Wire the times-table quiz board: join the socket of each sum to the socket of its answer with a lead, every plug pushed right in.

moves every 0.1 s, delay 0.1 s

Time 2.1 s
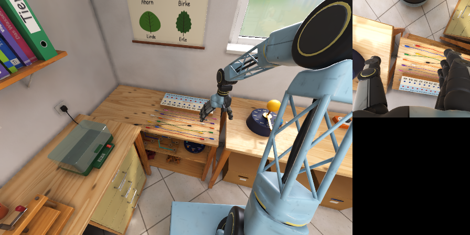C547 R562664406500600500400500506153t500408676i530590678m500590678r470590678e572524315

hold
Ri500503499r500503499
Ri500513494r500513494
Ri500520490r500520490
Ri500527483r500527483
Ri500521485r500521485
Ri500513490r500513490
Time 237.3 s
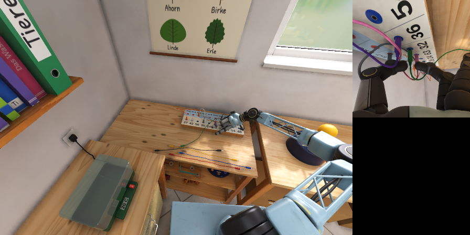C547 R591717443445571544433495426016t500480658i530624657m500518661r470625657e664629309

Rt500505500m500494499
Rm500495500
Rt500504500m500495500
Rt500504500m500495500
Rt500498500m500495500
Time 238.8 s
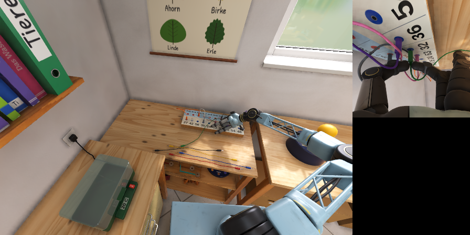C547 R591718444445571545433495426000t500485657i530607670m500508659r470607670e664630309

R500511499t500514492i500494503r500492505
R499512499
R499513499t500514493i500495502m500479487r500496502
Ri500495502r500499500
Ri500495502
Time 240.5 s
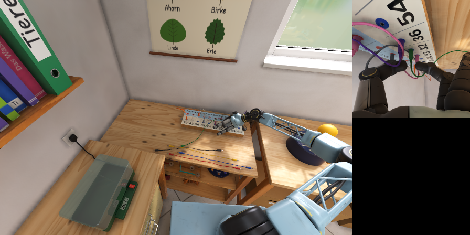C547 R595714441446571546434498425018t500478658i530624658m500520660r470624658e666628304

R519463494518493483500
R514455496515494486500
R505452495510496491500
R480467488503493495500
R456488481498489497500
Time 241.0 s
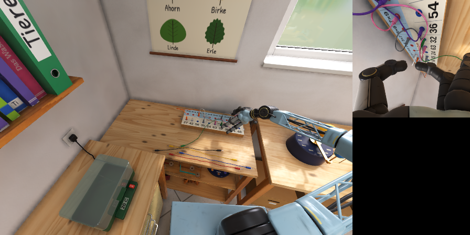C547 R604693437458569559445533423018t500478658i530625657m500519660r470624657e668608293

R445500478494486498500e492491517
R445499478493485497500e491492520
R445498477492484497500e490496524
R445500478492483496500
R446500479491482496500
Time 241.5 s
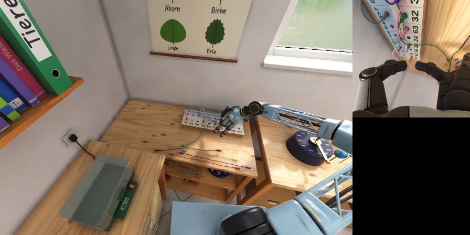C547 R578690426451576542467528410018t500478658i530625657m500519660r470624657e664602300

R446500479491481496500
R447500479491481496500
R447502479490482496500
R446503479490482497500
R445505479490482498500
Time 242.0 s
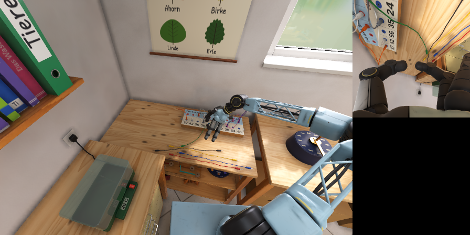C547 R550691414448584513500515401018t500478658i530625657m500519660r470625657e655601318

R446509479490483499500
R447514479490485500500
R450521481489487503500
R455529482487490507500
R469537487486496509500
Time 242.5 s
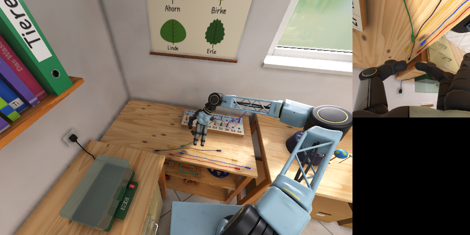C547 R523696403449584483528498404018t500478658i530625657m500519660r470625657e641609340

R482539492487501510500
R493532497491503509500
R499524499494504507500
R501512500
R500504500499501501500
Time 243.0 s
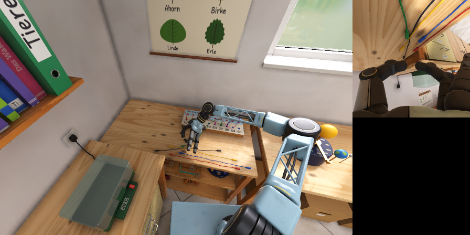C547 R513713399437571467530484406018t500478658i530625657m500519660r470624657e638633345

hold
hold
hold
hold
hold
R502507501
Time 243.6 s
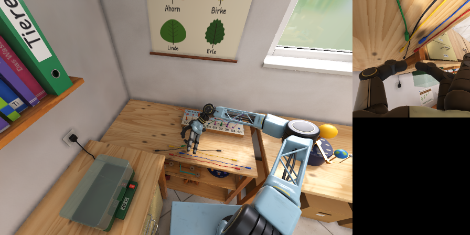C547 R513714399436570467530483406018t500478658i530625657m500519660r470625657e639635345

R503516501
R503527501
R503532502501501500500
R502534501
R500531499
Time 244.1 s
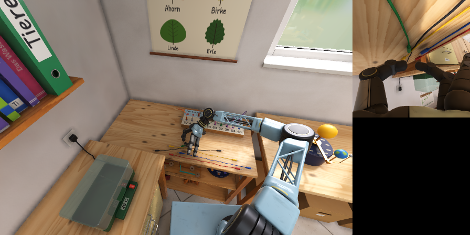C547 R514726400436570468529484406018t500478658i530625657m500519660r470624657e638640345

R497524498
R497515499
R498507499
hold
R500501499500500500500
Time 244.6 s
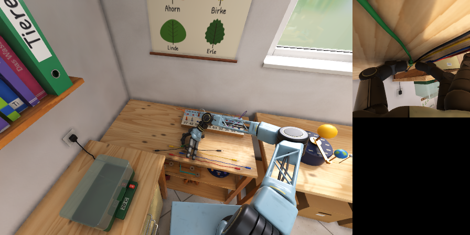C547 R513735400436570469529484406018t500479657i530625657m500519660r470624657e637647346

hold
Rt500500501
hold
Rt500501501m500498500
R500500499t500504501m500495500
R500499499t500504500m500495500
Rt500504500m500495500
Rt500504500m500495500
Rm500495500
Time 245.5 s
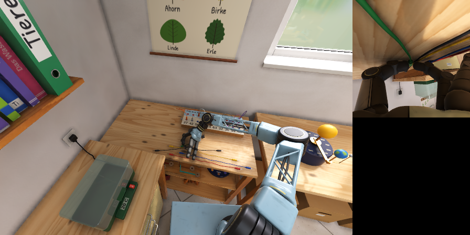C547 R513734399436570469529484406009t500482658i530625657m500514660r470625657e637647346

Rt500504500m500495500
Rt500502498i500499501m500495497r500499501
Rt500507495i500495504m500487491r500494505
Rt500512491i500493506m500479485r500493506
Rt500514491i500493506m500477484r500492506
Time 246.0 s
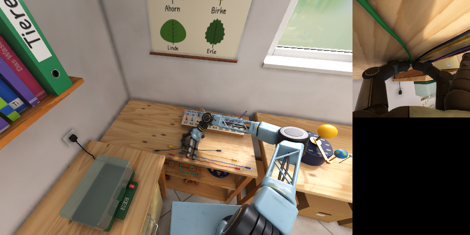C547 R513734399436570468529484406005t500484658i530622660m500512661r470621660e637647346

Rt500515491i500492506m500476484r500492506
Ri500492506r500492506
Rt500516490i500492506r500492505
Ri500492506m500476484r500492505
R499501500r500492505
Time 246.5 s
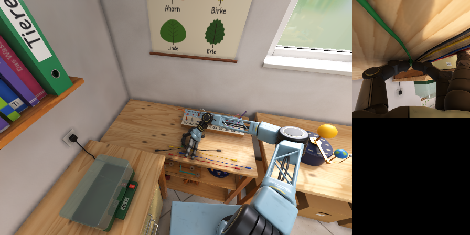C547 R514734399436570468529484406004t500484659i530615665m500511661r470609669e637646346

Ri500492505m500475483r500492505
R499500500i500492505r500492504
R500492500
R500482500503499499500i500492505r500495502
R500471501507496495500i500492505r500496502
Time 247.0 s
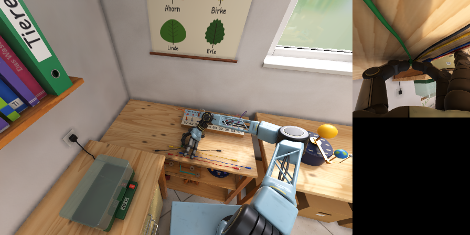C547 R513732399436570468529484406004t500484659i530609669m500511661r470598675e637646346

R500465502510492490500i500492505e495455508
R502464504513490487500e489450510
R504466506515490485500e486443509
R507467509516491483500e483436507
R511469513517492482500
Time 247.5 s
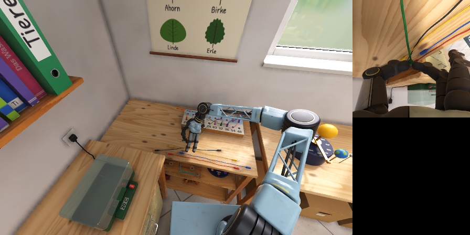C547 R515715401457587477541496409004t500484659i530600675m500511661r470594677e633623349

R516472518518493482500
R521475522519494481500
R525479526519495481500
R527483529519497481500
R530488532518499481500
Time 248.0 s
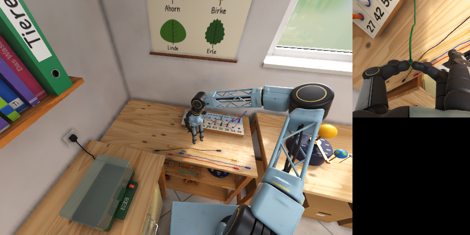C547 R527703413489599505552510415004t500484659i530600675m500511661r470594677e623590350

R532492534516500481500e473468501
R533496536515502481500e474479505
R534499537514503481500
R534501537512505481500
R534503538510508482500
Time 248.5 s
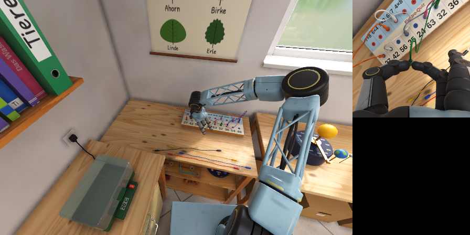C547 R544699432522593531555515418004t500484659i530600675m500511661r470594677e610575351

R535505540508510482500
R535507540506512482500
R533511540504515483500e468528528
R532515540502517485500
R529520537501518487500
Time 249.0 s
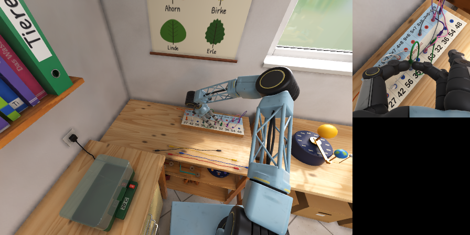C547 R563702452554578531540508409004t500484659i530600675m500511661r470594677e594581361

R522525532500517490500
R514527524499514492500
R509526515499509495500
R504519507500505498500
R502511502500502499500
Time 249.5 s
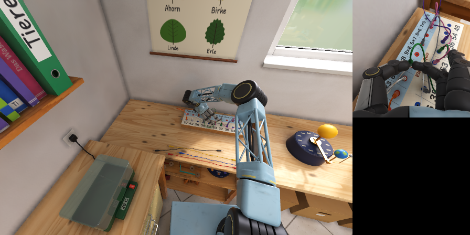C547 R572714465569570515518503402004t500484659i530600675m500511661r470594677e580602374

hold
hold
hold
Ri500509494r500513493
Ri500514492r500514493
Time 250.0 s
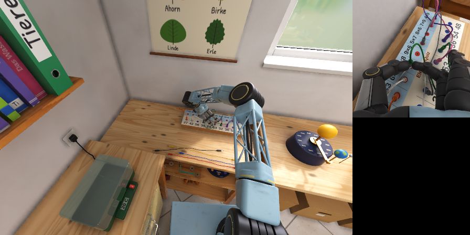C547 R572715465570570514518502402004t500484659i530600674m500511661r470595676e578605375

R500500500i500513491r500514492
Ri500513491r500513491
Ri500512490r500513491
Ri500511491r500513490
Ri500505496r500510491
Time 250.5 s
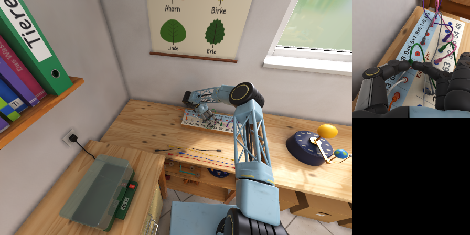C547 R572715465570570514518503402004t500484659i530621660m500511661r470618662e578605375

Ri500505496
hold
hold
R500500499
R501501498
R501502498
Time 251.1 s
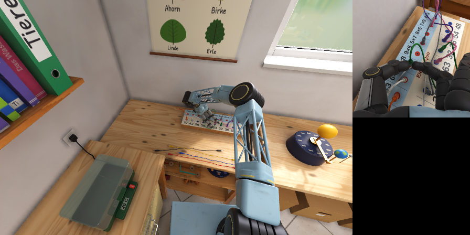C547 R572716465570570514518503402004t500484659i530625657m500511661r470626655e578605375

R500504499
R500505500
R499505499
R497503496
R494501493
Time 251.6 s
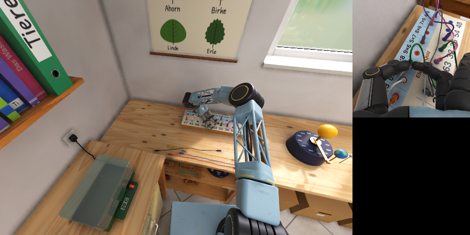C547 R572718465570570514517502402004t500484659i530624657m500511661r470626655e578606375

R493500492
R494500493
R498499497
R502499502
R505500505
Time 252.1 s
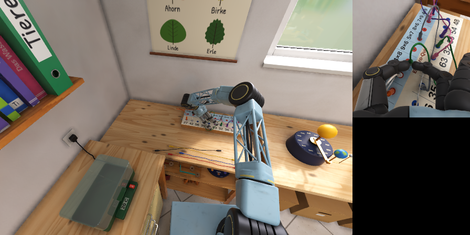C547 R569718462570570515518503402004t500484659i530624657m500511661r470626655e578604375

R505500506
R505500506
R505499505
R503500503
R501500501
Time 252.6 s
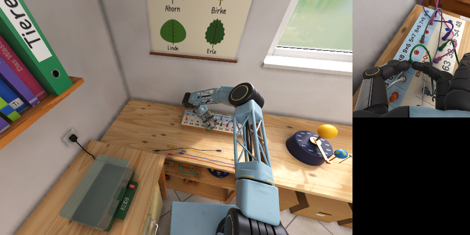C547 R572718464570570514517502402004t500484659i530624657m500511661r470626655e578605375

hold
hold
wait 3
R500500500500499500500
R499500501499499498500
R499500501497498497500
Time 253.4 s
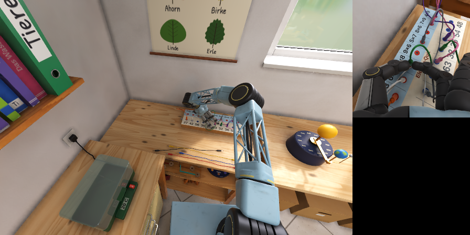C547 R572718465570570515518502402004t500484659i530624657m500511661r470626655e578605375

R499500501497498497500
R501500500498499498500
R501501500
R500503500
R500503500
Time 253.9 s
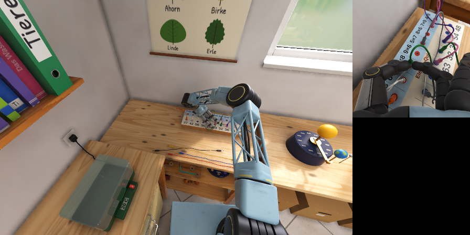C547 R572718465572568514520498402004t500484659i530624657m500511661r470626655e576607376

R500503500
R500503500
R500503499
hold
R501502499
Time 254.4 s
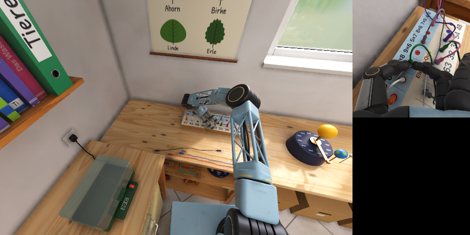C547 R572719465572568514520498402004t500484659i530624657m500511661r470626655e576608376

R501502499
R501502499
R501502499
R501503499
R501504499
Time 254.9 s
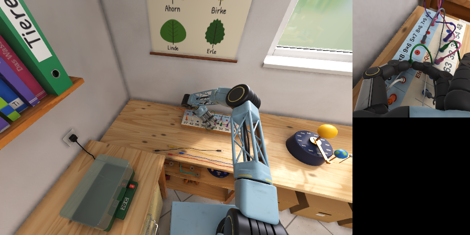C547 R572720465572568514520498402004t500484659i530624657m500511661r470626655e576608376

R500505499
R501506499
hold
hold
hold
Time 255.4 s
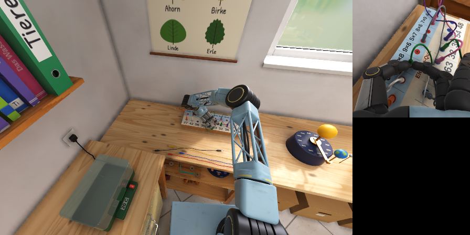C547 R572721465572568514520498402004t500484659i530624657m500511661r470626655e576609376

R500499500
R500496500
R500494500
R500492499
R500493500501500500500
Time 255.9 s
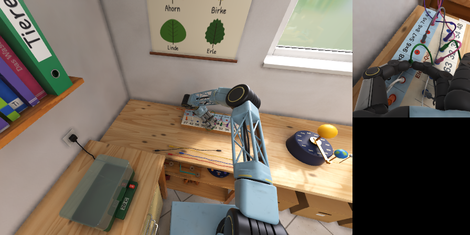C547 R572720465572568514520498402004t500484659i530624657m500511661r470626655e576608376

R500495501501500501500
R499498501498503504500
R497499499495506507500
R496500498492509510500
R495500498490511512500
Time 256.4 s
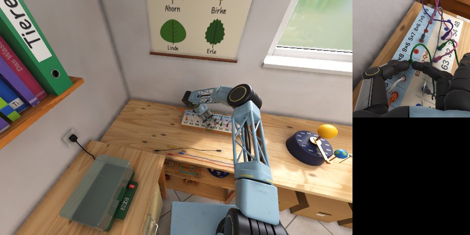C547 R571718464568573507515496401004t500484659i530624657m500511661r470626655e577607376

R495500498489511513500
R495500498489510513500
R495501497491508510500
R495501497494505506500
hold
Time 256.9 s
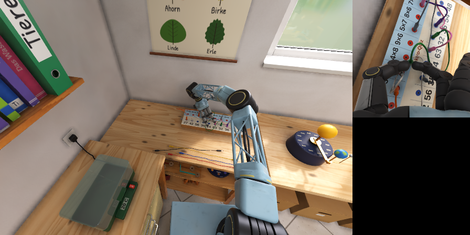C547 R568718463551584483500480402004t500484659i530624657m500511661r470626655e578616377

hold
R502500501503498498500
R505499502506496494500
R506498503509492490500
R506499503511489487500e503483496
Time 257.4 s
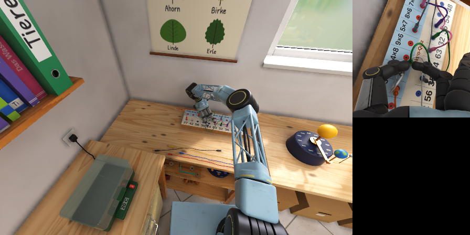C547 R569718463555583488502484401004t500484659i530624657m500511661r470626655e578615377

R505500502512488486500e501483496
R505500502511488487500e498484497
R503500502508491490500e495489499
R502500501504495494500
R502500500502498497500
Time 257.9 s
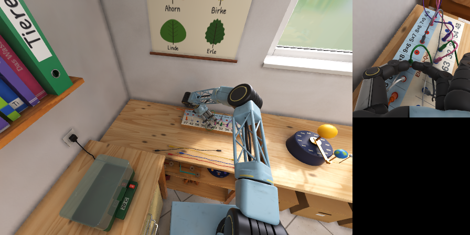C547 R572718465571569513519499402004t500484659i530624657m500511661r470626655e578607376

R501500500501499499500
R500500500
hold
hold
hold
